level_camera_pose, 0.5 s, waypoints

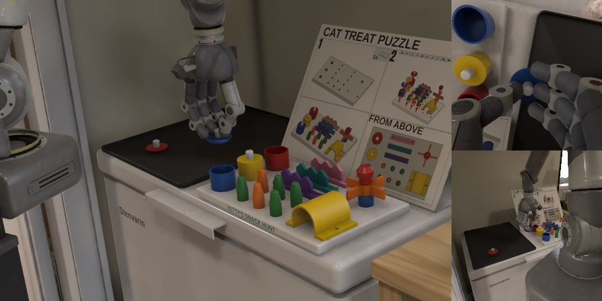R -60 482 1457, 0 100 1, -69 0 72, 11, tips 0 -16 175, 30 13 177, 0 18 178, -30 13 177. Base. Camera 591, -3 35 94, 100 9 0
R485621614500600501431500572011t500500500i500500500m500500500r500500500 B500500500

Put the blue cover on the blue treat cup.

R486622589500600500431500572000t500504499m500493498
